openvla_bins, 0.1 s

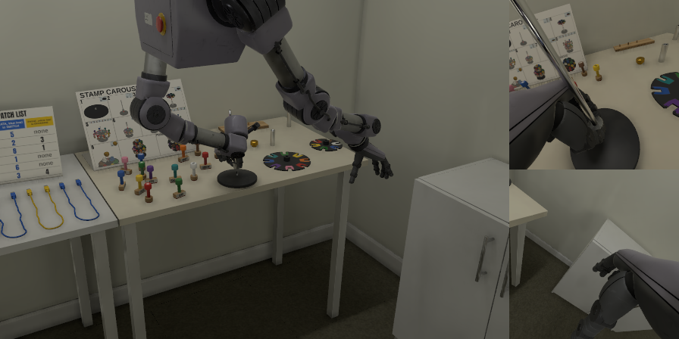R 364 23 1726, -1 91 41, 87 -19 46, 96, tips 15 -12 123, 26 105 124, 5 106 125, -16 106 122, -40 102 103. L -63 -24 1872, 27 76 59, 64 32 -70, 18, tips 15 -30 124, 22 -64 125, 5 -63 126, -12 -43 55, -28 -40 51. Base. Camera 1608, 1 -91 -41

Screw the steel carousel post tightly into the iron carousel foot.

128 128 128 128 128 128 255 128 128 128 128 128 128 128 128 128 128 128 128 128 128 128 128 128 128 128 128 128 9 128 128 128 128 128 128 128 128 128 128 128 128 128 128 128 128 129 128
